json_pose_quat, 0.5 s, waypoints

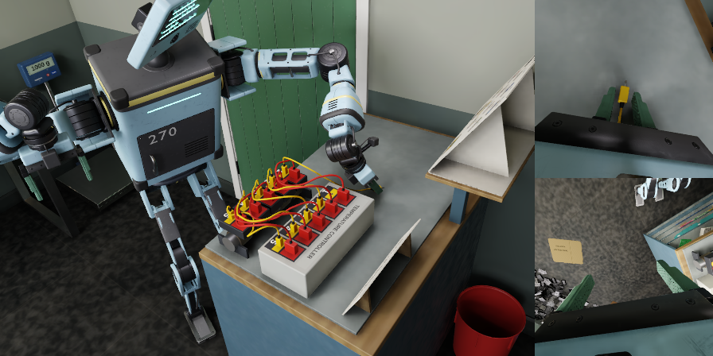R 321 -367 310, 0 0 -100, 0 100 0, 110. L 543 438 30, 13 51 -85, 97 -24 0, 30. Base. Camera 1362 -342 936, -71 36 -60, 52 85 -11
{"right": {"position": [0.321, -0.367, 0.310], "rotation": [0.000, 0.000, 1.000, 0.000], "gripper": 0.110}, "left": {"position": [0.543, 0.438, 0.030], "rotation": [0.170, -0.758, -0.592, -0.217], "gripper": 0.030}, "base": [0.000, 0.000, 0.000]}

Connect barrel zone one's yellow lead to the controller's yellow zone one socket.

{"left": {"gripper": 0.000}, "base": [0.000, 0.000, -0.001]}
